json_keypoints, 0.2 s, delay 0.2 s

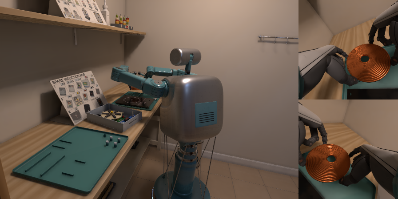R 622 116 87, 10 25 -96, 90 -44 -2, 43, tips 10 4 124, 20 90 125, 5 34 76. L 661 220 89, -8 -23 -97, -96 28 1, 44, tips 11 -5 124, 19 -94 125, 6 -35 76. Base. Camera -874 766 529, 85 -42 -32, -42 -91 6
{"right": {"points": [609.7, 86.2, 202.8, 593.5, 129.9, 87.9, 649.7, 102.1, 86.5], "thumb": [9.8, 4.4, 123.6], "index": [20.4, 90.4, 124.9], "middle": [5.5, 33.9, 75.9]}, "left": {"points": [670.2, 247.4, 205.2, 629.9, 229.1, 89.2, 691.3, 211.0, 88.4], "thumb": [11.3, -5.0, 124.0], "index": [19.5, -93.6, 124.9], "middle": [5.5, -34.6, 76.4]}, "base": [0.0, 0.0, 0.000]}

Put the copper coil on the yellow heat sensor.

{"right": {"points": [607.1, 82.3, 205.7, 588.2, 120.2, 90.9, 634.8, 109.7, 89.7], "thumb": [13.8, 6.9, 124.1], "index": [22.8, 87.0, 125.3], "middle": [5.4, 34.1, 76.4]}, "left": {"points": [631.8, 245.5, 209.3, 603.5, 218.5, 93.3, 651.5, 214.9, 92.4], "thumb": [16.3, -12.0, 125.0], "index": [22.1, -91.3, 125.7], "middle": [5.5, -34.0, 76.8]}, "base": [0.1, 0.0, 0.000]}
